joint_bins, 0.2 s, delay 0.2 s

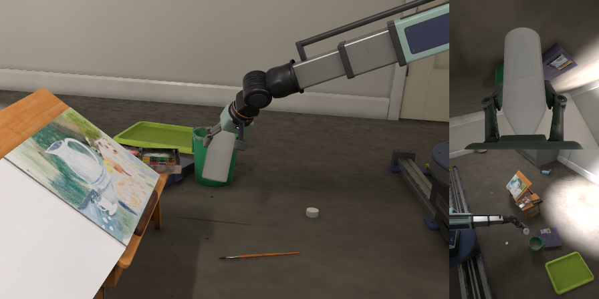R joints -3 65 94 94 -38 -41 87, 746 -56 160, 48 -38 -79, 81 55 23, 67. Torso joints 122. Base. Camera 322 1374 614, 26 -92 -30, -95 -29 7

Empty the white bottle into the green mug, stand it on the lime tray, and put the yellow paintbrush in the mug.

137 131 132 132 175 133 97 149 128 128 128 128
